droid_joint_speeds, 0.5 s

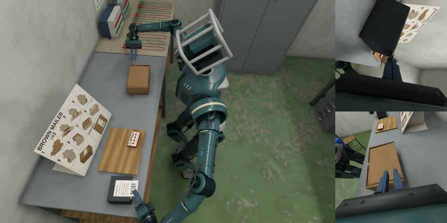R joints 75 90 -83 78 -34 88 -97, 385 -456 1003, 13 80 -58, 99 -17 -1, 14. L joints 75 72 -119 52 19 92 -28, 441 459 940, 37 -93 -9, 16 -3 99, 0. Torso joints 389. Base. Camera 331 729 1965, -9 -57 -81, -99 16 0

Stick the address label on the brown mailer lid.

[0.00, 0.00, 0.00, 0.00, 0.00, 0.00, 0.00, 0.88, 0.28, 0.18, 0.04, 0.22, -0.26, -0.12, 0.37, 1.00, 0.000, 0.000, 0.000, 0.000]
